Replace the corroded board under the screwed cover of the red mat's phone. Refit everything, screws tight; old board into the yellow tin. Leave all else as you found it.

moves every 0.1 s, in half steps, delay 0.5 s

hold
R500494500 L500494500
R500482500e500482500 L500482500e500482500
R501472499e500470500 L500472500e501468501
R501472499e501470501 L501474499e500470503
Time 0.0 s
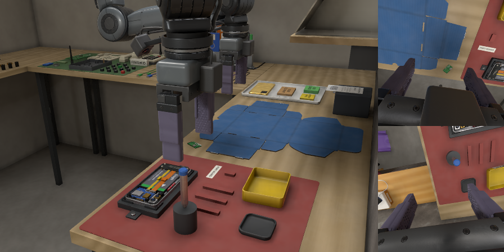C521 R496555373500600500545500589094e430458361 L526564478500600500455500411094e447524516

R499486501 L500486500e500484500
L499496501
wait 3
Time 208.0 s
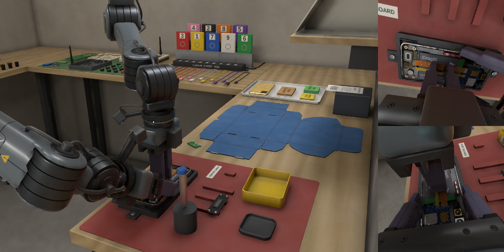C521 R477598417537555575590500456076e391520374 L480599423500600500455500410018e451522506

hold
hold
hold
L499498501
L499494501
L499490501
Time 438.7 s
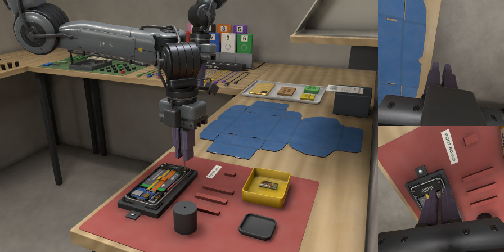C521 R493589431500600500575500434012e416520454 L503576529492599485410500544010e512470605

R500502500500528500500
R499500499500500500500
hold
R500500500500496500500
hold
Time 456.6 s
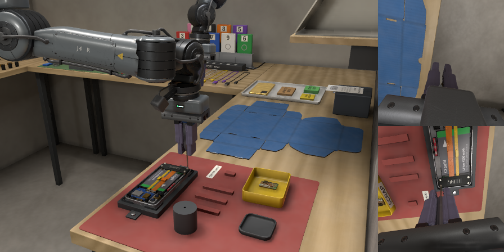C521 R495588434501600500405501530012e413520434 L503576529492599485410500544010e512470605

R501500499500396500500e500500500
R500500500500414500500e499500501
R500500500500436500500e499500499
R500500500500464500500
R501498499500488500500
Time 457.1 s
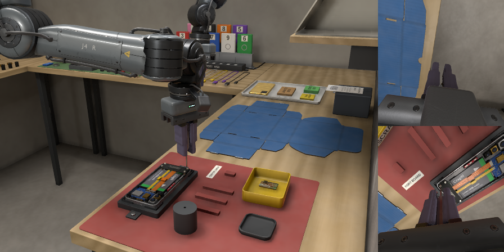C521 R494588434500600500425500434012e416519430 L503576529492599485410500544010e512470605

hold
hold
hold
hold
hold
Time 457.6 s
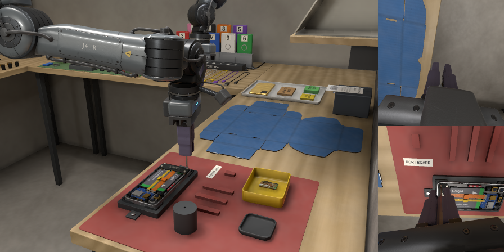C521 R494588434500600500477500403012e416519430 L503576529492599485410500544010e512470605

R500504500
R501506501
R501506499
R500506500
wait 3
R496502501
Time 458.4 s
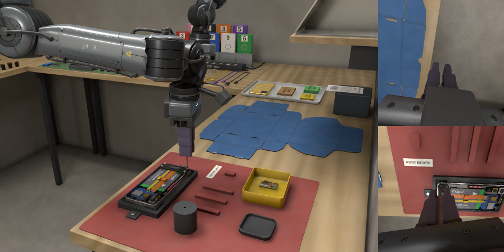C521 R495589434500600500477500403012e416519429 L503576529492599485410500544010e512470605

hold
hold
R500502500
hold
hold
R501502499500526500500
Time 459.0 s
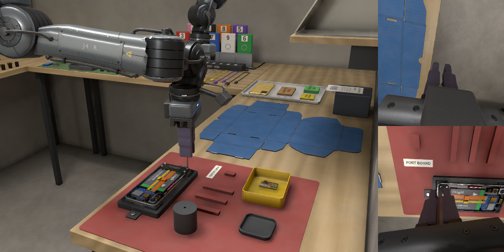C521 R494589434500600500477500403012e416519429 L503576529492599485410500544010e512470605

R503504500500554500500
R500504500500580500500
R500504500499600499500
R500504500499608499500
R500504500501610499500
R500504500501612499500
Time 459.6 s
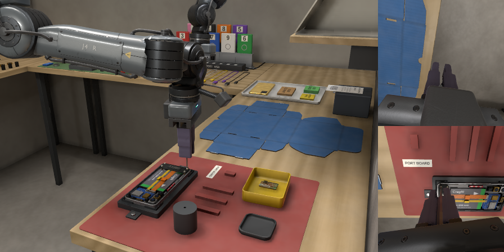C521 R494589434500600500474500403012e416519429 L503576529492599485410500544010e512470605

R500504500500610500500
R500504500500610500500
R500504500501610499500
R500504500501610499500
R500504500500610500500
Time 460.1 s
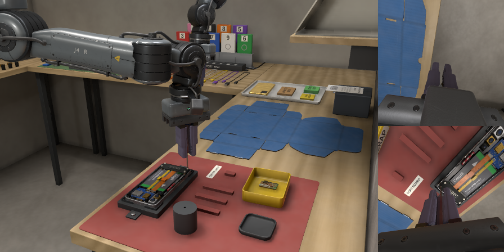C521 R495589434500600500406500466012e410521437 L503576529492599485410500544010e512470605

R500504500500610500500
R500504500501610499500
R501504501501612499500
R501504501500612500500
R501504501500610500500
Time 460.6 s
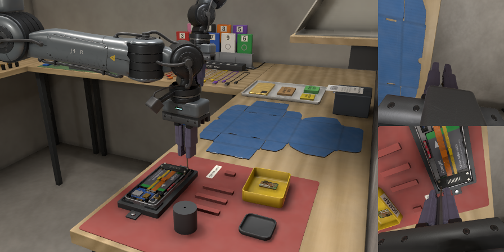C521 R495589434500600500417500556012e406522442 L503576529492599485410500544010e512470605

R500504500499610499500
R500504500499610499500
R500504500501610499500e524496524
R500504500501610499500
R500504500500610500500
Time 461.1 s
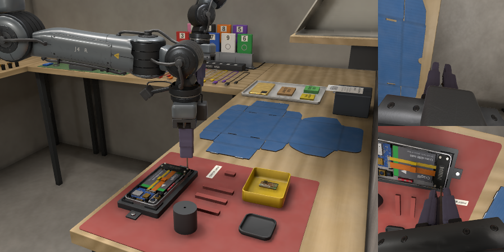C521 R495589434500600500519500598012e406522445 L503576529492599485410500544010e512470605

R500504500500610500500
R500504500500612500500
R500504500500612500500e520494523
R500504500500610500500e504498510
R500504500499610499500e499500507
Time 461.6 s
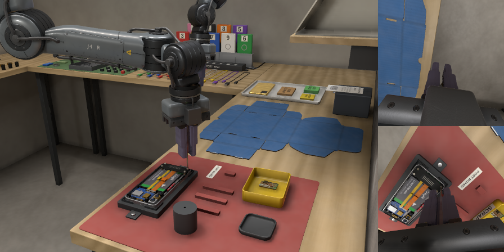C521 R495589434500600500594500533012e411521449 L503576529492599485410500544010e512470605

R500504500499610499500e497500506
R500504500500610500500e499500504
R500504500500608500500e499500504
R500504500500590500500e499500504
R500504500499566499500
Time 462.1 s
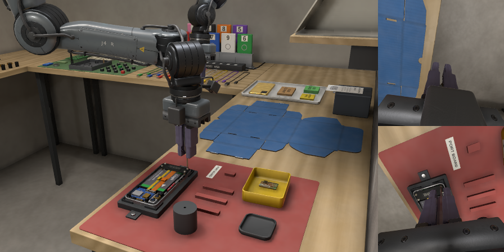C521 R495589434500600501576501435012e417520453 L503576529492599485410500544010e512470605

R500504500499536499500e501500507
R500504500500512500500
hold
hold
R500500500500494500500
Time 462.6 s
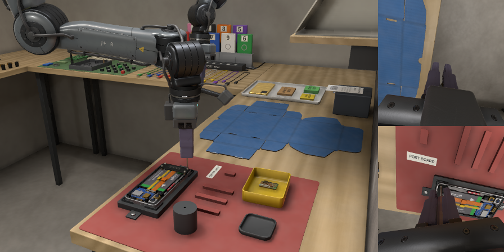C521 R495589434500600501488501401012e416520454 L503576529492599485410500544010e512470605

R500496500500484500500
R500494500500466500500
R500496500500446500500
R500498500500420500500
R500498500501402499500
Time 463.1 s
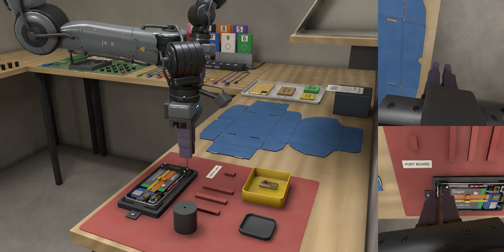C521 R495589434500600500472500404012e417520454 L503576529492599485410500544010e512470605

R500500500501394499500
R500500500500392500500
R500500500500392500500
R500500500501394499500
R500500500501394499500
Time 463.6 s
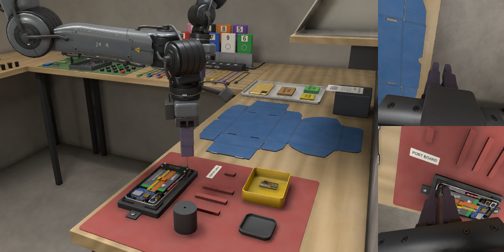C521 R495588434500600500515500401012e413521450 L503576529492599485410500544010e512470605

R500500500500394500500
R500500500500394500500
R500500500500392500500
R500500500500392500500
R500500500501394501500
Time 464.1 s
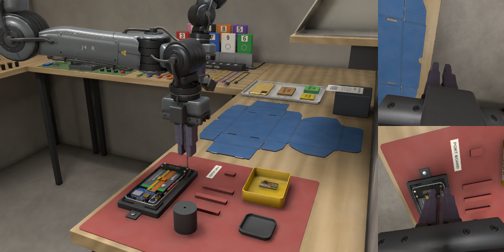C521 R495588434500600500593500462012e407522446 L503576529492598485410500544010e512470605

R500500500501394501500
R500500500500394500500
R500498500500392500500
R500498500500392500500e517496483
R500500500500394500500
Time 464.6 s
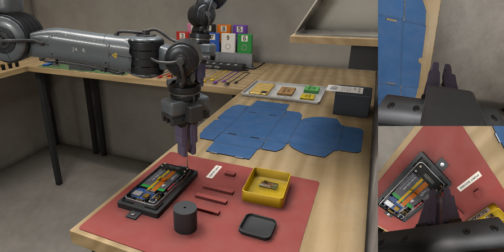C521 R495588434500600500579500561012e405522444 L503576529492599485410500544010e512470605

R499502499501394501500
R499502501501392501500
R501500501500392500500
R500500500500394500500
R500498500500394500500
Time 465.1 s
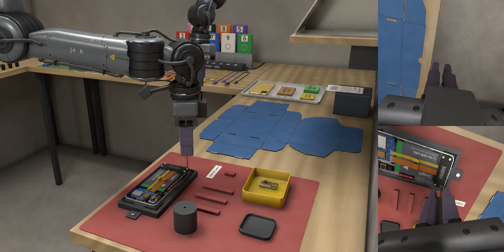C521 R495588434500600500488500599012e407522441 L503576529492599485410500544010e512470605

R500500500501394501500e525488466
R501500499501392501500e518492476
R501500501500392500500e507496490
R499500501500394500500e501500499
R499500501500394500500e499500501
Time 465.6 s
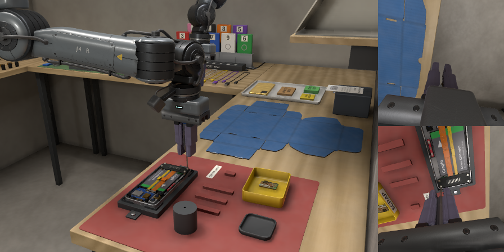C521 R494588434501600500408501540012e413520434 L503576529492599485410500544010e512470605

R500500500500396500500e499500501
R500500500500414500500e499502504
R500500500500436500500e500500500
R500500500500464500500
hold
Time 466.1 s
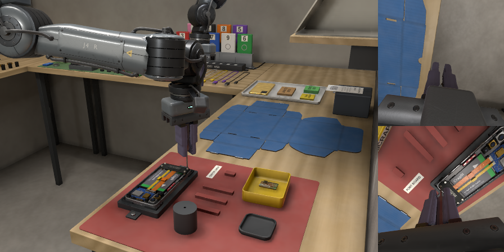C521 R494588434500600500419500441012e417518428 L503576529492599485410500544010e512470605

hold
hold
hold
hold
hold
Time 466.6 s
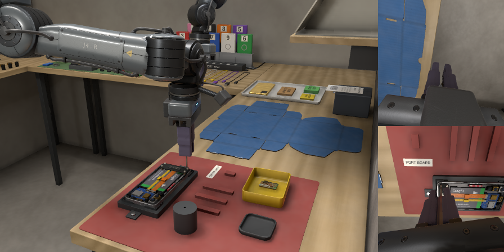C521 R494588434500600500476500403012e417518428 L503576529492599485410500544010e512470605

R503500500
R503502500
R503504500
R500506500
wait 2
R499502499
R499500499
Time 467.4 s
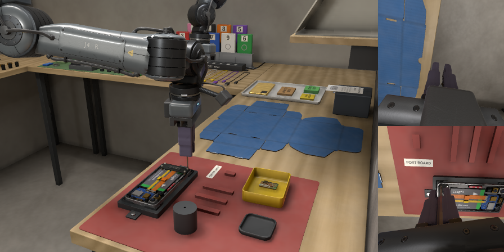C521 R495589434500600500477500403012e417518428 L503576529492599485410500544010e512470605

hold
R500500497
R500502497
R500502500
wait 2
R500502500500524500500
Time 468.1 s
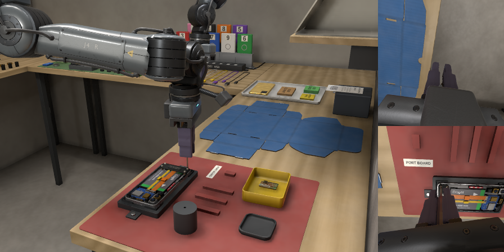C521 R495589434500600500477500403012e417518427 L503576529492599485410500544010e512470605

R501502501500554500500
R501504501499582499500
R501504501499600499500
R500504500501608499500
R500504500501610499500
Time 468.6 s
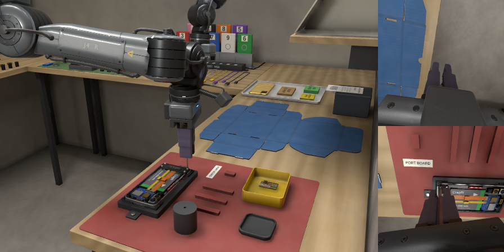C521 R495589434500600500474500403012e417518427 L503576529492599485410500544010e512470605

R500504500500610500500
R500504500501610499500
R500504500501612499500
R500504500500612500500
R501504501500610500500
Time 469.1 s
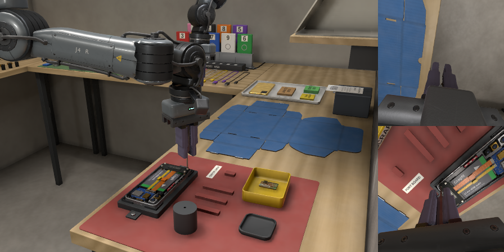C521 R495589434500600500410500456012e412521435 L503576529492599485410500544010e512470605

R500504500501610499500
R500504500500612497500
R501504501500612500500
R501504501500610500500
R501504501501610499500
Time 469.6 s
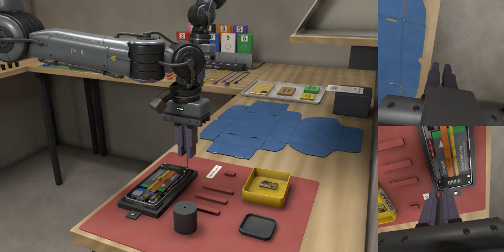C521 R495589434500600499417500556012e407522441 L503576529492599485410500544010e512470605

R500504500500610497500
R501504501499610499500
R501504501500610500500
R501504501501610499500
R501504501500610497500e523496525
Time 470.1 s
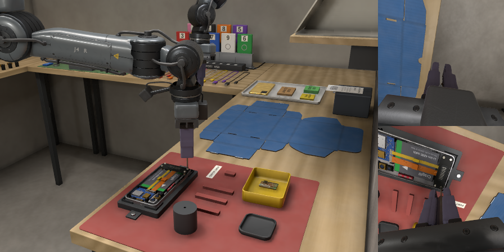C521 R495589434499600500508500600012e406522444 L503576529492599485410500544010e512470605

R500504500499612499500
R500502500501612499500
R500502500501610499500
R501504501500610500500e526492525
R501502501500610500500e513496513
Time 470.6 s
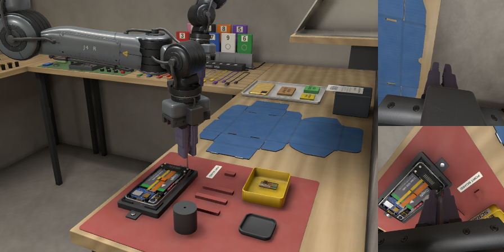C521 R495589434500600500585500553012e408522447 L503576529492599485410500544010e512470605

R500502500499610499500e503500508
R500502500499610499500e500500506
R500502500500610500500e499500504
R500502500500606500500e499500501
R500502500500588500500e501500504
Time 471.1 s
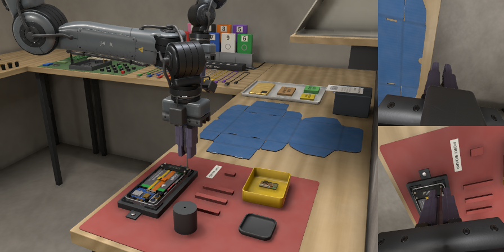C521 R495589434500600500582500443012e416520453 L503576529492599485410500544010e512470605

R500502500500566500500e501500504
R500502500500536500500
hold
R500502500499502499500
hold
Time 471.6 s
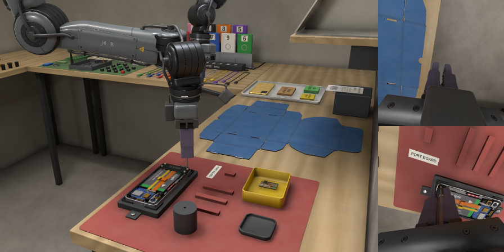C521 R495589434500600500495500400012e417520454 L503576529492599485410500544010e512470605

hold
R500498500500492500500
R500494500500482500500
R500494500500464500500
R501496501500444500500
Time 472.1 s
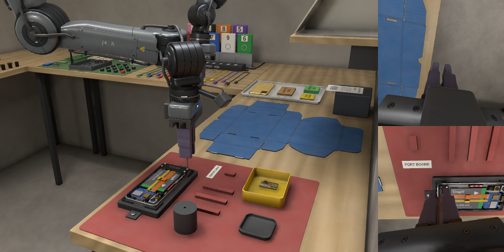C521 R495589434500600500471500404012e417520454 L503576529492599485410500544010e512470605

R500498500500420500500
R500500500500402500500
R500500500500394500500
R499500501501394501500
R500500500501394501500
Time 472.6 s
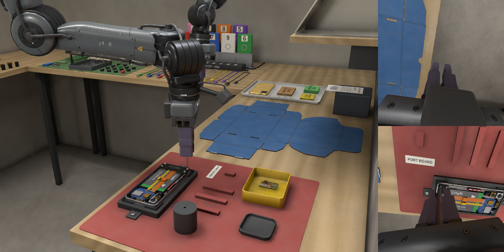C521 R495588434500600500491500400012e415520452 L503576529492599485410500544010e512470605

R500500500501394499500
R500500500501394499500
R500500500500394500500
R500500500500392500500
R500500500500394500500
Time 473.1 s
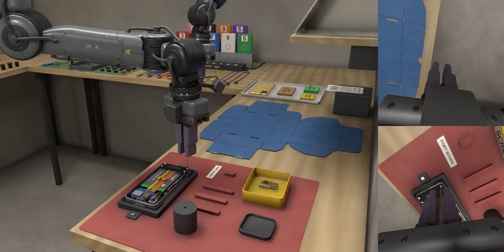C521 R495588434500600499577500436012e409522447 L503576529492598485410500544010e512470605

R500500500501394501500
R500498500501392501500
R500498500500392500500
R500500500500394500500
R500500500500394500500
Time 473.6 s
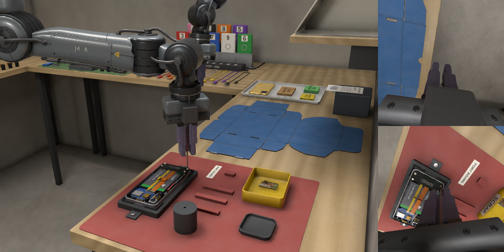C521 R495588434500600500594500534012e405522445 L503576529492599485410500544010e512470605

R500500500500394500500e517498483
R499500499501392501500
R501500499501392501500
R501500501501394501500
R500500500500394500500
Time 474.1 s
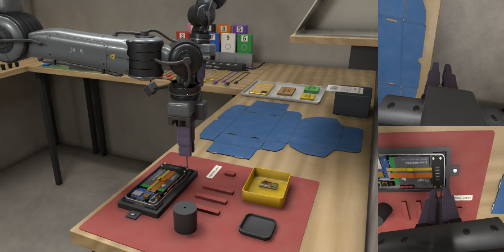C521 R495588434500600500519500598012e405522442 L503576529492599485410500544010e512470605

R500500500500392500500
R500500500500394500500
R500500500501394501500e523488466
R500500500501394501500e513492482
R500500500500394500500e503498494
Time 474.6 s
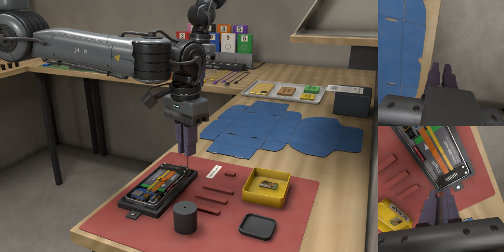C521 R495588434500600500425500566012e411521437 L503576529492599485410500544010e512470605

R499500501500392500500e500502500
R500500500500392500500e499502501
R501500501500396500500e501498496
R500500500500414500500e501498496
R500500500500436500500e499502501
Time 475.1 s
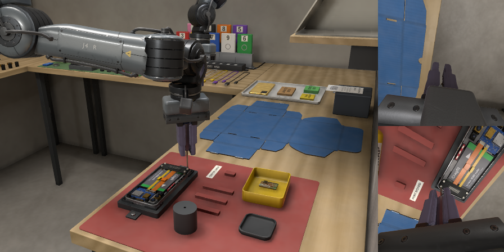C521 R495588434500600500402500479012e416519429 L503576529492599485410500544010e512470605

R500500500500464500500
hold
hold
hold
hold
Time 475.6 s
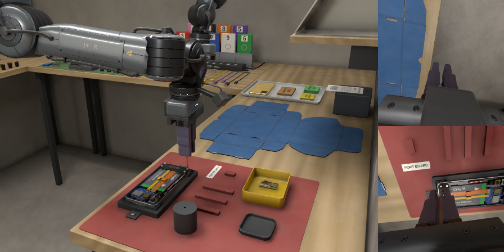C521 R495588434500600500467500406012e417518429 L503576529492599485410500544010e512470605

hold
hold
R500502500
R500504500
R500506500
R500506500
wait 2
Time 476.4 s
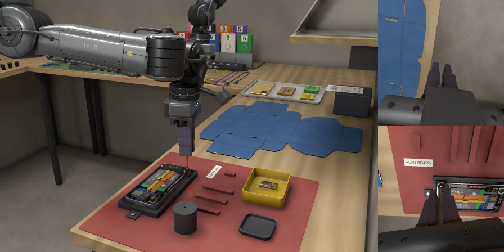C521 R495588434500600500477500403012e417519429 L503576529492599485410500544010e512470605

R500502500500524500500
R500504500500554500500
R500504500500580500500e476512533
R500504500500598500500
R500504500500606500500
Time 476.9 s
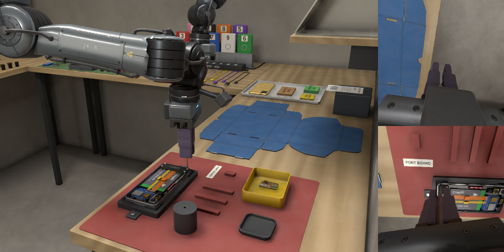C521 R495589434500600500477500403012e417518427 L503576529492599485410500544010e512470605

R500504500500608500500
R500504500501608499500
R500504500501608499500
R500504500500608500500
R500504500500608500500
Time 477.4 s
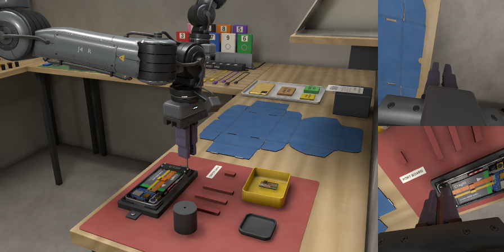C521 R495589434500600500428500430012e412520434 L503576529492599485410500544010e512470605

R500504500500608500500
R500504500500608500500
R500504500500608497500
R500504500500608497500
R500504500500608500500
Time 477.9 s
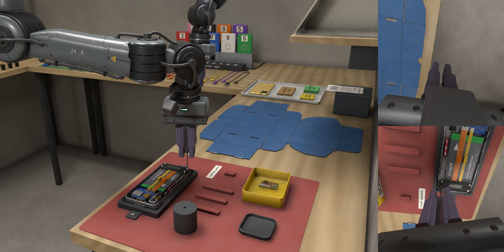C521 R495589434500600500403500525012e407522440 L503576529492599485410500544010e512470605

R501504501500608500500
R501504501501608499500
R500504500501608499500
R501504501500608500500
R501504501500608500500
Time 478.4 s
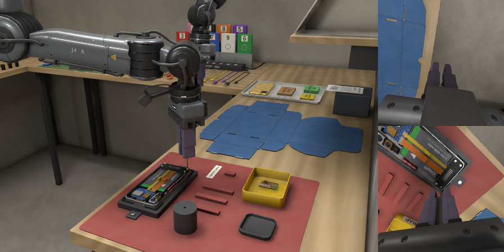C521 R495589434500600500471500596012e405522444 L503576529492599485410500544010e512470605

R501504501500608497500
R500504500499606499500e527494524
R500504500500588500500
R500504500501568499500
R500504500501562499500
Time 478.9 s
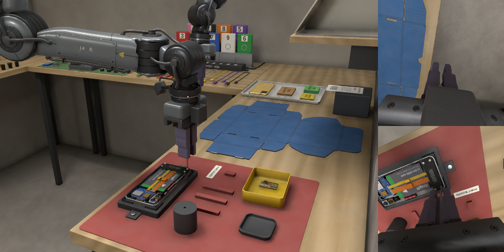C521 R495589434500600500559500580012e408522446 L503576529492599485410500544010e512470605

R501504501500562500500
R500504503500562500500e513496516
R500504503499556499500
hold
R501502501501502499500
